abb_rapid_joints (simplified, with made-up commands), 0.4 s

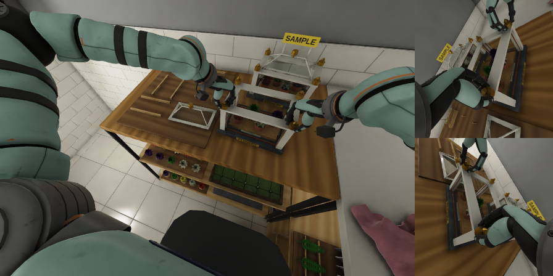R joints 67 56 -42 122 90 -93 65, 482 -101 149, 1 0 -100, 80 60 1, 18, tips 11 26 104, 18 54 105, 4 58 105. L joints 108 70 -97 115 96 -45 41, 510 119 148, 0 0 -100, -71 70 0, 15, tips 12 -26 104, 20 -55 105, 4 -53 104. Torso joints 205. Base. Head 20 47. Camera 155 29 494, 50 23 -83, 34 -94 -6
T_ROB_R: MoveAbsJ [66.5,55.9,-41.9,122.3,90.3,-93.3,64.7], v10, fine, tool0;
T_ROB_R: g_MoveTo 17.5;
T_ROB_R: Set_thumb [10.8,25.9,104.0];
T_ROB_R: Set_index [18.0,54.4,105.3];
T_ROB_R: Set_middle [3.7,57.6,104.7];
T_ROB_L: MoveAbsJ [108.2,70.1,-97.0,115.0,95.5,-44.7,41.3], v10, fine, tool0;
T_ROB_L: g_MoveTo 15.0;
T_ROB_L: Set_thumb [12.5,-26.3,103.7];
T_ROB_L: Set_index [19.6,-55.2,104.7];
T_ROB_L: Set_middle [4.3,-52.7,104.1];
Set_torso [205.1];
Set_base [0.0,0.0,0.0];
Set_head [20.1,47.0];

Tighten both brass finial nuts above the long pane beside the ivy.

T_ROB_R: MoveAbsJ [70.5,56.0,-46.2,124.6,88.0,-100.3,83.8], v50, fine, tool0;
T_ROB_R: g_MoveTo 0.5;
T_ROB_R: Set_thumb [17.0,52.7,91.9];
T_ROB_R: Set_index [17.0,36.4,97.9];
T_ROB_R: Set_middle [3.6,48.8,101.7];
T_ROB_L: MoveAbsJ [106.2,70.0,-94.5,110.7,112.0,-43.5,14.1], v50, fine, tool0;
T_ROB_L: g_MoveTo 0.0;
T_ROB_L: Set_thumb [16.7,-54.7,89.8];
T_ROB_L: Set_index [17.8,-39.9,99.6];
T_ROB_L: Set_middle [4.3,-40.6,98.2];
Set_torso [203.3];
Set_base [0.1,-0.1,0.0];
Set_head [20.0,47.0];
